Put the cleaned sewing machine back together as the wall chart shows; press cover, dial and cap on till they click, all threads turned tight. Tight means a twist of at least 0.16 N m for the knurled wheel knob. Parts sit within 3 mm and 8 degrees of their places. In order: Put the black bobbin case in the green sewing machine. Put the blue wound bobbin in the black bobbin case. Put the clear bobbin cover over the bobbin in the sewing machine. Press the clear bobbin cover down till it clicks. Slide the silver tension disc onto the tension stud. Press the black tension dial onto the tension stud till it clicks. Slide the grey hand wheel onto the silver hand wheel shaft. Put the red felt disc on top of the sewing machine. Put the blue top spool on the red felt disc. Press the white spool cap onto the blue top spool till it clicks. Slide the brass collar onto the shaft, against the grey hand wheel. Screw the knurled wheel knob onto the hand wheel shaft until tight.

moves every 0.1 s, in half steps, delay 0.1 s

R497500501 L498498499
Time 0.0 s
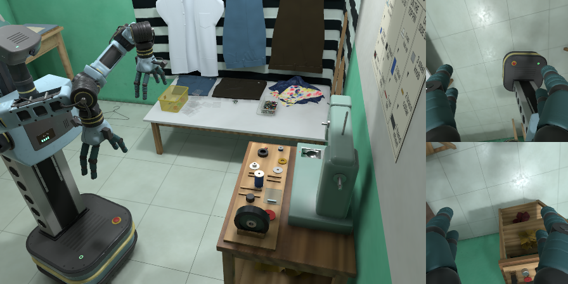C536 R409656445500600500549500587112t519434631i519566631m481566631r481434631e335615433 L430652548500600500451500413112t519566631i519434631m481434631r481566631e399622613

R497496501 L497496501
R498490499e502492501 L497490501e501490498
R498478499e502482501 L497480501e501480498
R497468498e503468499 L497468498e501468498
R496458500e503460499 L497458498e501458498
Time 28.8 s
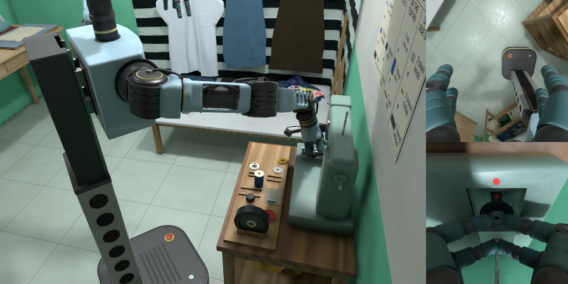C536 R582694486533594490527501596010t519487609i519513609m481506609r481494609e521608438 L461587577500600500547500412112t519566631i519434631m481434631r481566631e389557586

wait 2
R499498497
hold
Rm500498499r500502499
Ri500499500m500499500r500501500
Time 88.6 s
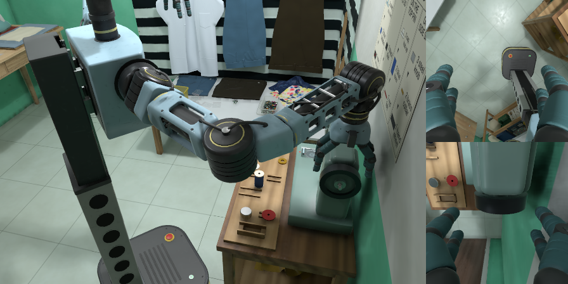C536 R567635404500600500597500476094t519445631i519556631m481555632r481444632e499595371 L461587577500600500547500412112t519566631i519434631m481434631r481566631e389557586

R381514536492442498500t500512493i500489495m500489495r500511496
R379540540492438498500t500513487i500488489m500489490r500511491e436460464
R392570540493438501500t500516483i500482482m500482482r500517483
R410592537493438501500t500513487i500485485m500485485r500515484
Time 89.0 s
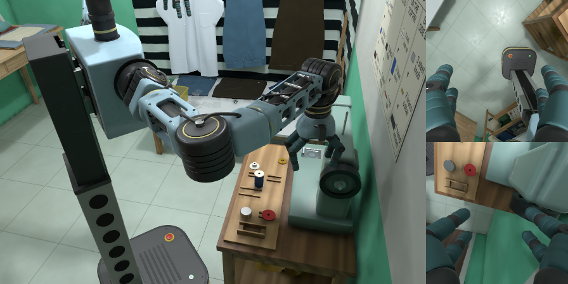C536 R549637410504600495600496508066t519460624i519542627m481542627r481457628e488587364 L461587577500600500547500412112t519566631i519434631m481434631r481566631e389557586

R428610535493438501500t500506494i500489489m500489488r500512487
R440618533494438499500t500503497i500496495m500496495r500504495
R446620531494438499500i500498497m500498497r500502497
R449620529492440498500t500503499i500496499m500496499r500504499
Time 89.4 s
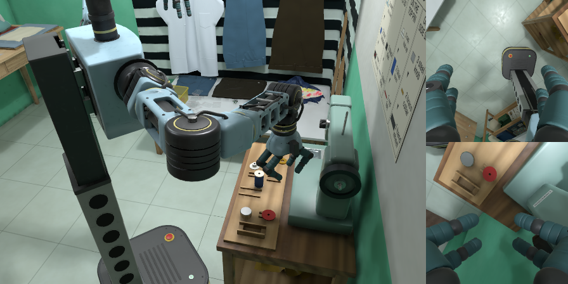C536 R535655416507599492590497544038t519472612i519527612m481527612r481473612e484586362 L461587577500600500547500412112t519566631i519434631m481434631r481566631e389557586

R466622524493438496500t500501499i500500499m500499499r500501498
R485618519493438496500t500504498i500494498m500494498r500506498
R511598509495446497500t500499500i500501500m500500499r500500499
R528572500495458497500m500502500r500499500
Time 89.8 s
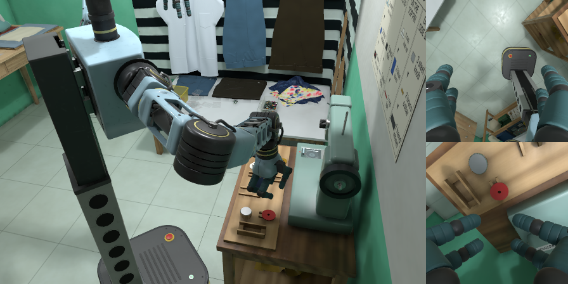C536 R529676421512599491567499574033t519475610i519524610m481524611r481475610e489591364 L461587577500600500547500412112t519566631i519434631m481434631r481566631e389557586

R525538496497474498500
R514516496
Ri500501500r500499500
hold
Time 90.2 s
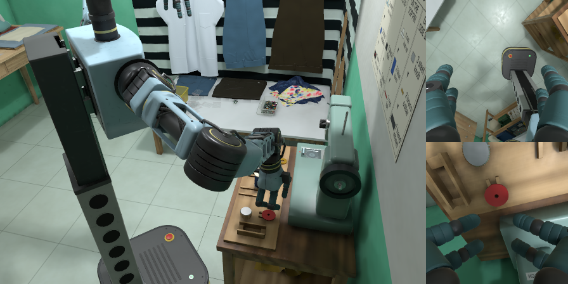C536 R533686421514599491551500586036t519474611i519525611m481526610r481475610e492596366 L461587577500600500547500412112t519566631i519434631m481434631r481566631e389557586

hold
hold
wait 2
R501498498
hold
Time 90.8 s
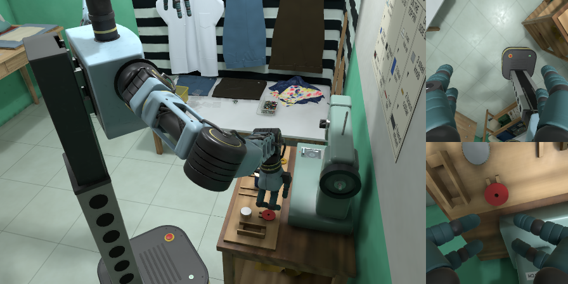C536 R534686421515599491551500586036t519474611i519526611m481526610r481474610e492596366 L461587577500600500547500412112t519566631i519434631m481434631r481566631e389557586

hold
hold
hold
R496520500
R496542500
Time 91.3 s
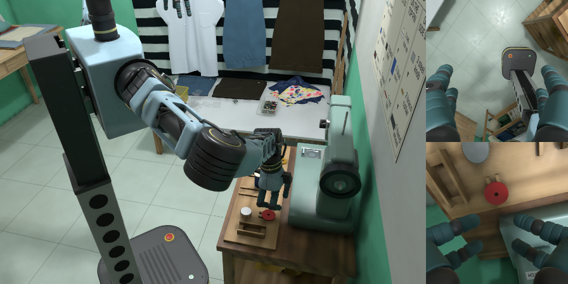C536 R534686420515599491552500586036t519474611i519526611m481526610r481474610e493596366 L461587577500600500547500412112t519566631i519434631m481434631r481566631e389557586

R496562500
R496568500
R496562500
R497550498
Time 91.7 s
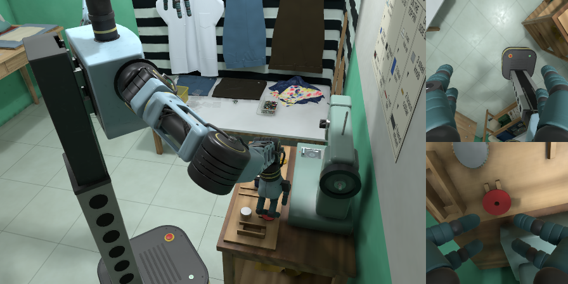C536 R534695421514599491552500586036t519474611i519526611m481526610r481474610e494600368 L461587577500600500547500412112t519566631i519434631m481434631r481566631e389557586

R498530499
hold
hold
hold
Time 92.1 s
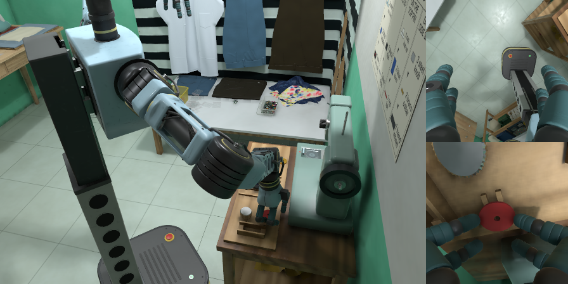C536 R533702420515599491552500586036t519474611i519526611m481526610r481474610e496604369 L461587577500600500547500412112t519566631i519434631m481434631r481566631e389557586

Rt500504498m500495499r500505499
Rt500510498m500489499r500511499
Rt500505500
Rt500497501m500494499r500506499
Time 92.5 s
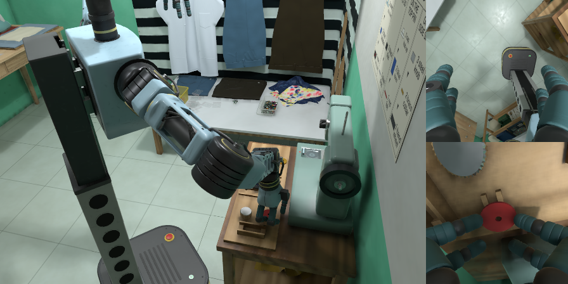C536 R533701420515599491552500586032t519479610i519527611m481518610r481482609e496604369 L461587577500600500547500412112t519566631i519434631m481434631r481566631e389557586

Rt500498500m500497500
Rt500505497i500497499m500498498r500502498
Ri500495498m500497497r500503497
Ri500495498r500503498
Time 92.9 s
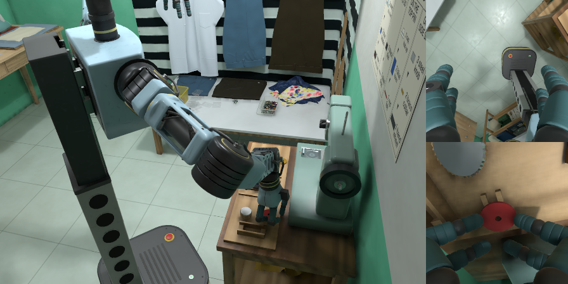C536 R533701420515599491552500586030t519480609i519526610m481515608r481485608e496604369 L461587577500600500547500412112t519566631i519434631m481434631r481566631e389557586

Rt500504499
Rt500504499m500498500r500502500
Ri500496498m500497499r500502499
Rt500504498
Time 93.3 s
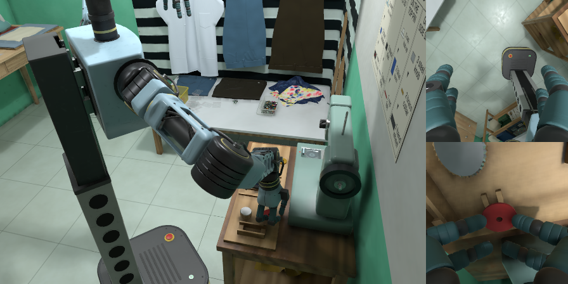C536 R533701420515599491552500586027t519481609i519524609m481512606r481488606e496604369 L461587577500600500547500412112t519566631i519434631m481434631r481566631e389557586

R498498499t500505498m500498500r500502500
R499480502
R501456503499498497500
R511424513499492497500t500503499m500500501r500500501
R521402523500484500500t500501499i500496498m500502501r500498501
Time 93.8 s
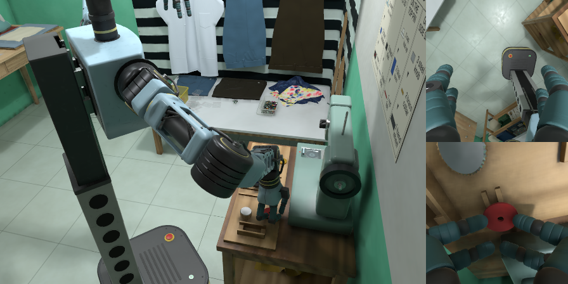C536 R534698421515598491551500586026t519483609i519525610m481510606r481490606e495602369 L461587577500600500547500412112t519566631i519434631m481434631r481566631e389557586

R531388534500476500500t500502499
R537382537500472500500i500495498m500501500r500499500
R537380539500470500500m500499500r500501500
R537380539500470500500t500503498i500494497m500499499r500502499
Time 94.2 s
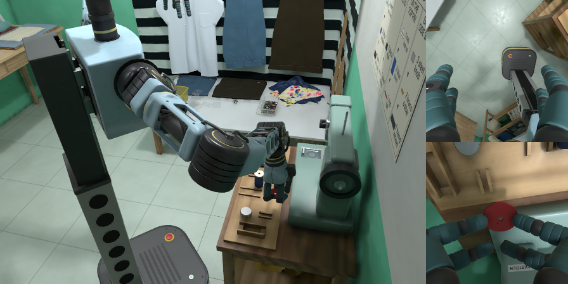C536 R538680425517598493541500591026t519482609i519525609m481512607r481488607e494597368 L461587577500600500548500412112t519566631i519434631m481434631r481566631e389557586

R537380539500470500500
R539378540500470500500t500504498m500498499
R539378540500470500500
R538380542500470500500
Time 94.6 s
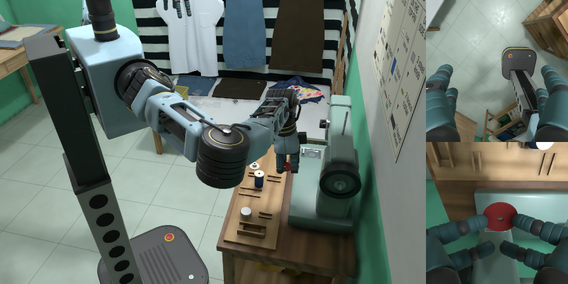C536 R545660432518598496524500597026t519482609i519525609m481511606r481490607e496597369 L461587577500600500547500412112t519566631i519434631m481434631r481566631e389557586

R538380542501470498500e543506538
R538380542501470498500
R540380539501468498500
R544384536500468500500
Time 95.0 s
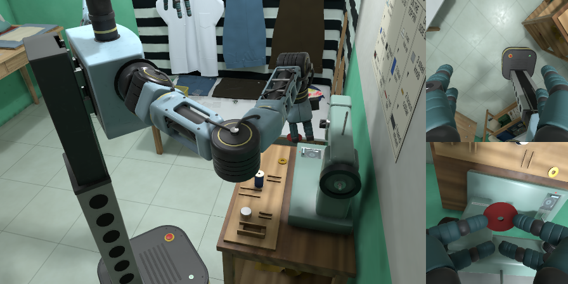C536 R552639439518598500506499600026t519483609i519525609m481509606r481490606e503598375 L461587577500600500547500412112t519566631i519434631m481434631r481566631e389557586

R564398520500468500500
R587418505500468500500
R606450486499472497500
R613474474499478497500
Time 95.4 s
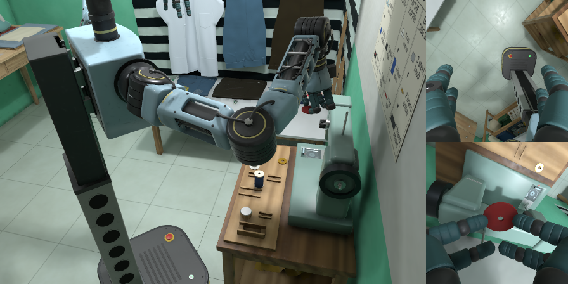C536 R565619443517598504484499599026t519483609i519525609m481509606r481490606e513597388 L461587577500600500547500412112t519566631i519434631m481434631r481566631e389557586

R601494472499486497500
R578504475
R546506484
R520504493
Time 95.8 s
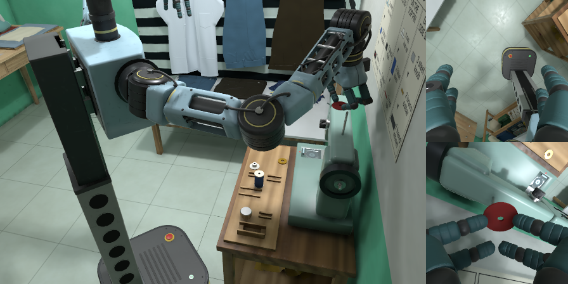C536 R582618439517598505476499597026t519483609i519525609m481509606r481490606e517596395 L461587577500600500547500412112t519566631i519434631m481434631r481566631e389557586

hold
Rt500503499i500495498m500502501r500499501
Rt500502500i500497499m500503502
R498500499i500496498r500498501
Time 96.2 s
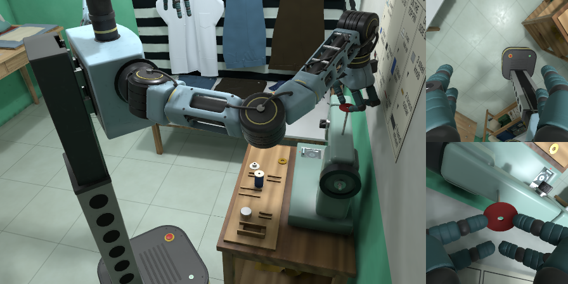C536 R584619439518598505476499597026t519483609i519525609m481510606r481490607e517596395 L461587577500600500547500412112t519566631i519434631m481434631r481566631e389557586

R501510498502500501500t500502499
R501522498503500504500
R501534498
R498544499
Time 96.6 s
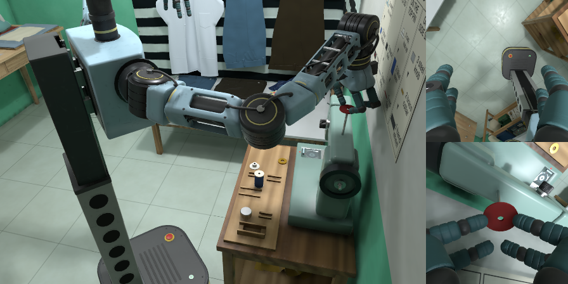C536 R584620438517598506476499597026t519483609i519525609m481512608r481488607e517597395 L461587577500600500547500412112t519566631i519434631m481434631r481566631e389557586

R498558499
R498566499
R498562499
R498548499
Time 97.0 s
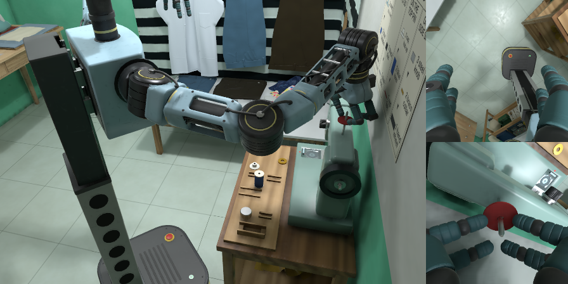C536 R584630438516598506476498597026t519482609i519525609m481512608r481488607e516600393 L461587577500600500547500412112t519566631i519434631m481434631r481566631e389557586

R497528498
R497512498
hold
hold
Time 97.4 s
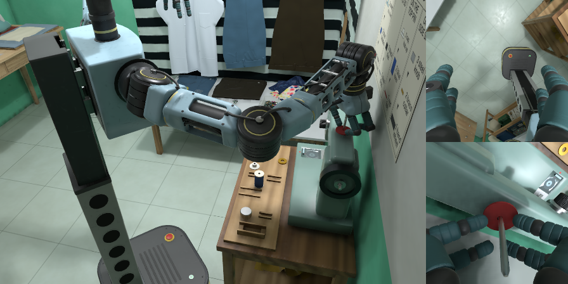C536 R584636438516598506476498597026t519483609i519525609m481512608r481488607e515602392 L461587577500600500547500412112t519566631i519434631m481434631r481566631e389557586

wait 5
Rt500501499i500498500
Rt500500499i500500499
Rt500498500i500501501m500502500r500498500
Rt500495500i500503502m500505500r500495500
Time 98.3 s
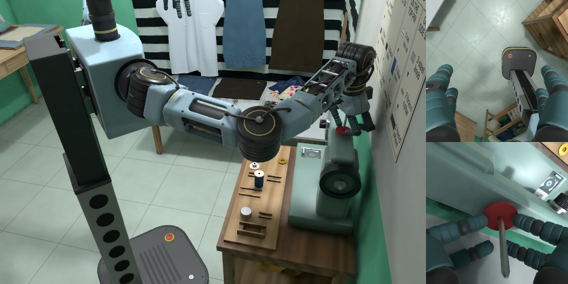C536 R584636438516598506476498597027t519482609i519525609m481512608r481488607e515602392 L461587577500600500547500412112t519566631i519434631m481434631r481566631e389557586

Rt500491502i500510508m500513502r500487502
R495498502500502500500t500492503i500508507m500513504r500487504
R484492505500510500500i500501501m500510503
R468486507500520500500i500496496e495490488
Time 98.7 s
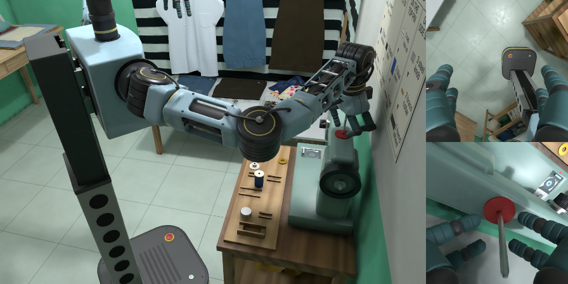C536 R584636438516598506477498597043t519474611i519533616m481524611r481476610e515602392 L461587577500600500547500412112t519566631i519434631m481434631r481566631e389557586

R449484513500536500500i500495496r500497501
R433488517498550499500
R422496520498558499500
R418504523499562502500
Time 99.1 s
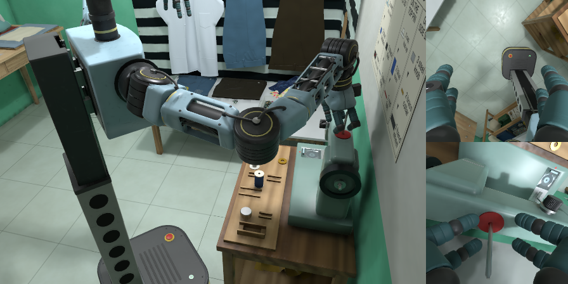C536 R575634441518598502499499600039t519473612i519528612m481527611r481473612e513601388 L461587577500600500547500412112t519566631i519434631m481434631r481566631e389557586

R418514523499564502500
R419524521499566502500
R423536519500568500500
R427548516500568500500
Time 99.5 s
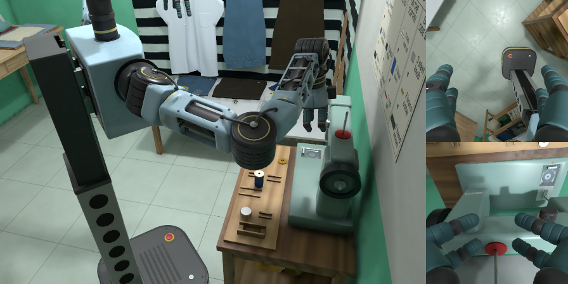C536 R560638445517598493542499591039t519473612i519528612m481527611r481473612e511603386 L461587577500600500547500412112t519566631i519434631m481434631r481566631e389557586

R432558515500570500500
R435566514497572501500
R438572513497572501500
R439574511497572501500
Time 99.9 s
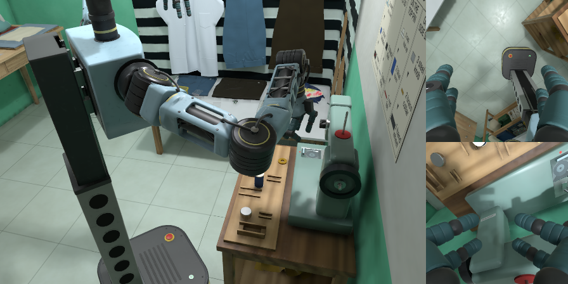C536 R550647447514598486572500569039t519473612i519528612m481527611r481473612e511606386 L461587577500600500547500412112t519566631i519434631m481434631r481566631e389557586

R439574511500572500500
R439574511500572500500
R440574510500572500500
R439574511498572499500e497528510
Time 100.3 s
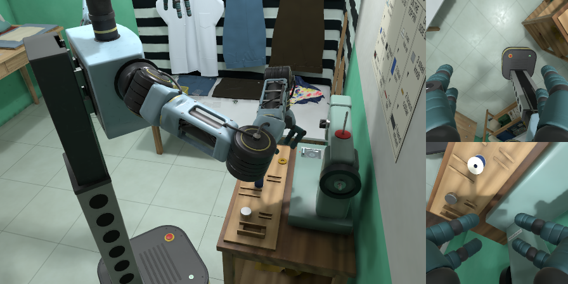C536 R539661449507598481595500532039t519473612i519528612m481527611r481473612e510611388 L461587577500600500547500412112t519566631i519434631m481434631r481566631e389557586

R440572510498572499500e495528509
R441570511498568499500
R449562508500560500500
R458550506500548500500
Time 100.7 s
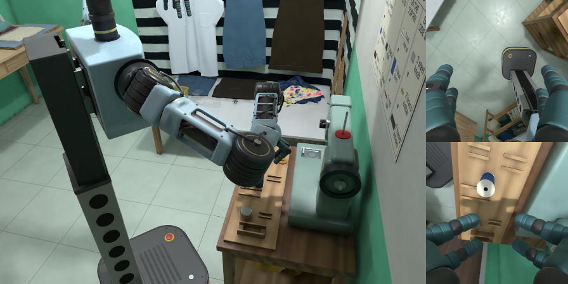C536 R528675452498598478599499486039t519473612i519528612m481527611r481473612e509618390 L461587577500600500547500412112t519566631i519434631m481434631r481566631e389557586

R473530503501530498500
R486514501500514500500
hold
hold
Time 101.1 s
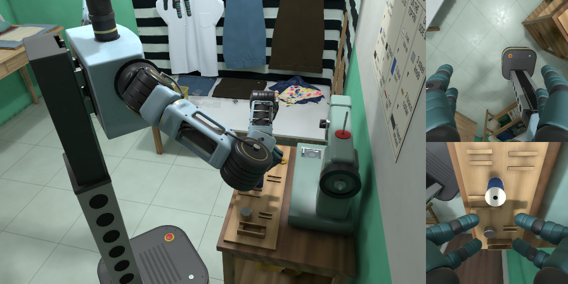C536 R525679452495598479596499473039t519473612i519528612m481527611r481473612e508620390 L461587577500600500547500412112t519566631i519434631m481434631r481566631e389557586

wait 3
R501498498
R501500498
hold
hold
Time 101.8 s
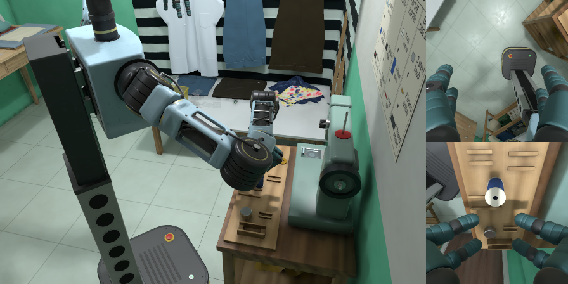C536 R525679452495598479596499473039t519473612i519528612m481527611r481473612e508620390 L461587577500600500547500412112t519566631i519434631m481434631r481566631e389557586

hold
R497518498
R496538500
R494558499
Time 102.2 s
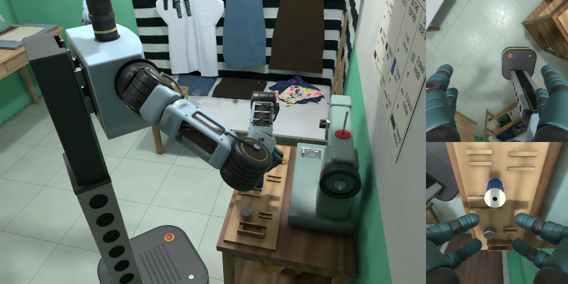C536 R525680452495598479596499473039t519473612i519528612m481527611r481473612e508620390 L461587577500600500547500412112t519566631i519434631m481434631r481566631e389557586

R496564500500502500500
R496560500
R498548499
R498530499
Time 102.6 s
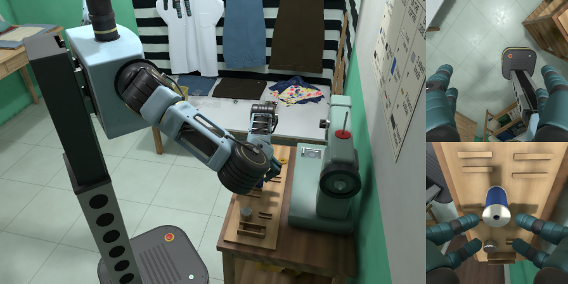C536 R524691452494598479596500472039t519473612i519528612m481527611r481473612e507624391 L461587577500600500547500412112t519566631i519434631m481434631r481566631e389557586

hold
hold
hold
Rt500503497i500497497m500496497r500504497
Rt500509497i500491497m500490497r500510497
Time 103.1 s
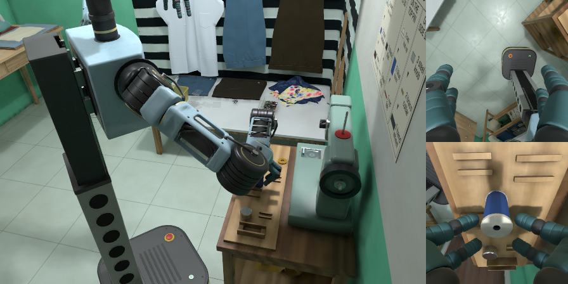C536 R524694452494598479596500472039t519473612i519527612m481527611r481473612e506625392 L461587577500600500547500412112t519566631i519434631m481434631r481566631e389557586

Rt500510498i500490498m500490498r500510498
Rt500505499i500495499m500497499r500504499
Rt500500498i500498497m500496498r500501498
Rt500502497i500495496m500495497r500502497
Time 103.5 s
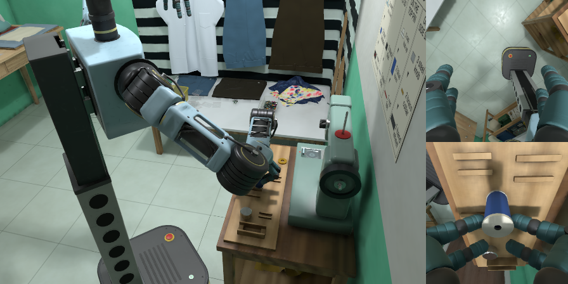C536 R524694452494598479596500472027t519479610i519522610m481519609r481481609e506625392 L461587577500600500547500412112t519566631i519434631m481434631r481566631e389557586

Rt500503497i500493496m500493497r500504497
Ri500494497
Rt500505498i500493497m500496499r500503499
Rr500502499
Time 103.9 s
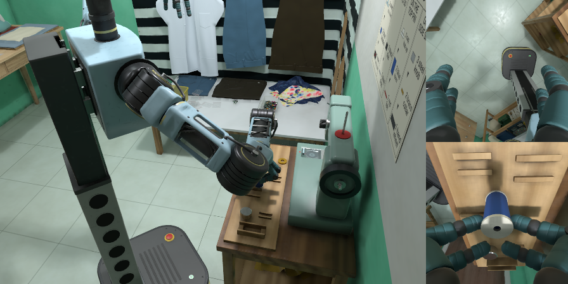C536 R524694452494598479596500472025t519479608i519521609m481512606r481484606e506625392 L461587577500600500547500412112t519566631i519434631m481434631r481566631e389557586

Ri500493497r500502500
hold
R498496499
R499478497500498500500
R502452497500494500500
R515422494500482500500
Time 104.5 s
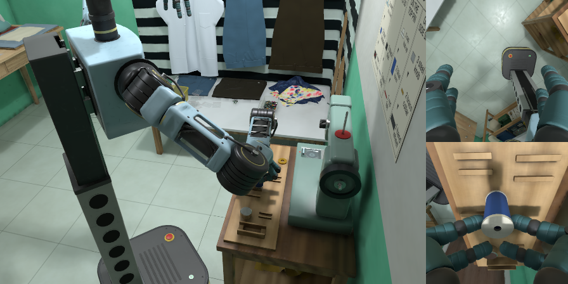C536 R524692452494598479596500473025t519480608i519521609m481511606r481486606e507624391 L461587577500600500547500412112t519566631i519434631m481434631r481566631e389557586

R530400492500466500500
R543386490500452500500
R551380487500444500500
R553378487500440500500
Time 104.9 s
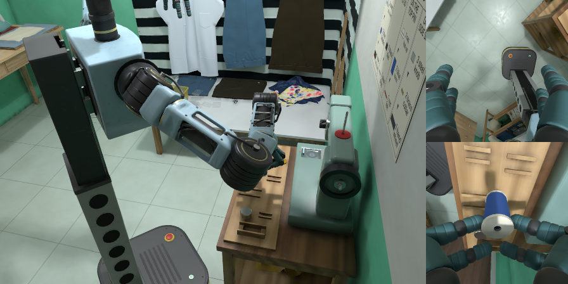C536 R529677451498598479599499489025t519480608i519521609m481511606r481486606e508619389 L461587577500600500547500412112t519566631i519434631m481434631r481566631e389557586

R554378485500440500500
R552378486500440500500e514452496
R552378486498440499500e515442497
R552380486498440499500e512444495
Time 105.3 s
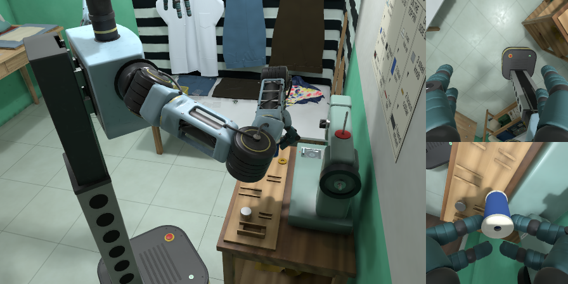C536 R540654449507598481596499529025t519480608i519521609m481511606r481486606e511608387 L461587577500600500547500412112t519566631i519434631m481434631r481566631e389557586

R553380484499440497500e509444496
R553380484501440498500e509442500
R553378484500440500500e510438503
R554380485500440500500e510440506
